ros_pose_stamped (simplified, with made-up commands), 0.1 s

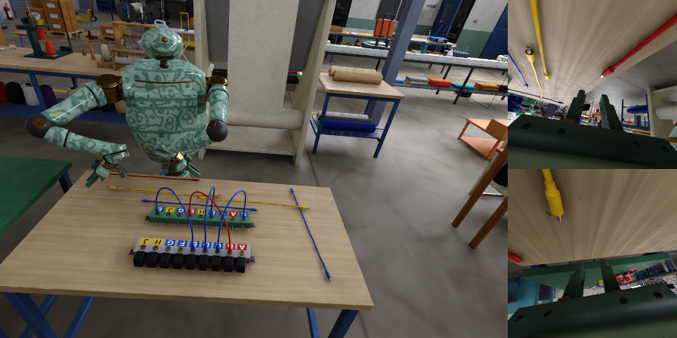R 234 -374 64, 1 -71 -71, 100 2 0, 28. L 234 113 64, 2 70 -71, -100 -1 -3, 28. Base. Camera 1372 16 870, -78 27 -56, 27 96 9
right_pose: {position: {x: 0.2343, y: -0.3735, z: 0.0644}, orientation: {x: 0.649, y: 0.657, z: -0.268, w: 0.275}}
right_gripper: {position: 0.0284}
left_pose: {position: {x: 0.2338, y: 0.1133, z: 0.0638}, orientation: {x: -0.661, y: 0.647, z: 0.259, w: 0.279}}
left_gripper: {position: 0.0285}
base: {forward: 0.0000, left: 0.0000, turn_left: 0.000}

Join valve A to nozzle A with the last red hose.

right_pose: {position: {x: 0.2340, y: -0.3732, z: 0.0646}, orientation: {x: 0.648, y: 0.657, z: -0.268, w: 0.276}}
left_pose: {position: {x: 0.2333, y: 0.1135, z: 0.0639}, orientation: {x: -0.661, y: 0.647, z: 0.258, w: 0.279}}
base: {forward: -0.0167, left: 0.0193, turn_left: -0.111}
